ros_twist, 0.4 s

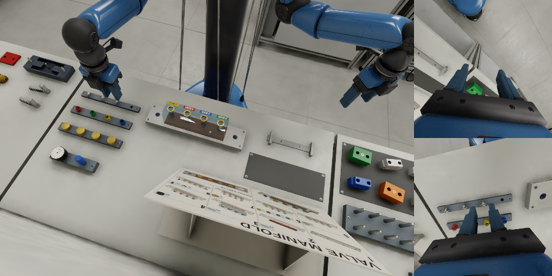R 433 -224 911, -1 0 -100, -1 100 0, 28. L 248 493 967, 0 0 -100, -57 82 0, 64. Base. Camera 783 180 1534, -43 -11 -90, -30 95 3

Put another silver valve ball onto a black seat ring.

right_twist: {linear: {x: 0.001, y: -0.001, z: -0.021}, angular: {x: 0.00, y: 0.00, z: 0.00}}
right_gripper: {position: 0.028}
left_twist: {linear: {x: 0.000, y: 0.000, z: 0.000}, angular: {x: 0.00, y: 0.00, z: 0.00}}
left_gripper: {position: 0.064}
cmd_vel: {linear: {x: 0.000, y: 0.000}, angular: {z: 0.000}}
